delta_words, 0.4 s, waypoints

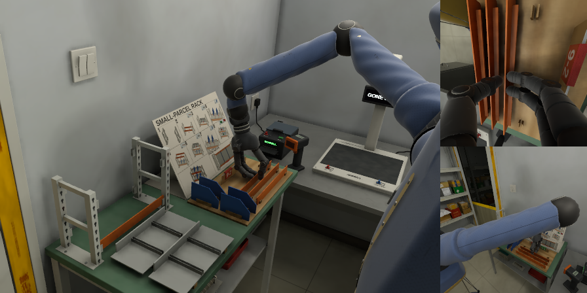R 171 745 1289, 29 94 -17, -81 34 47, 7, tips 0 -34 177, 15 -4 167, -15 -4 167. Base. Camera 769, 3 44 90, 100 -6 0

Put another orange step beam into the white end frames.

R right 1 near 1 tipaway 0 close 7t500511500i500500500m500499500 B500500500
